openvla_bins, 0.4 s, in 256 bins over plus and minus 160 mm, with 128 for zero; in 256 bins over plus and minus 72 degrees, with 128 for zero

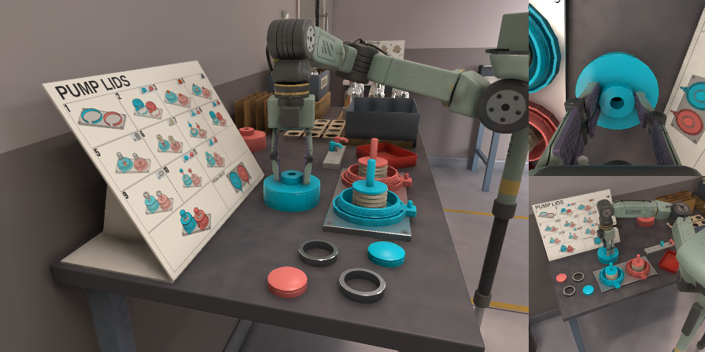R 54 -8 742, 3 94 35, -99 -2 14, 45. Base. Camera 315, -2 -94 -35

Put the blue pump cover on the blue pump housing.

128 125 127 128 128 128 82 128 128 128
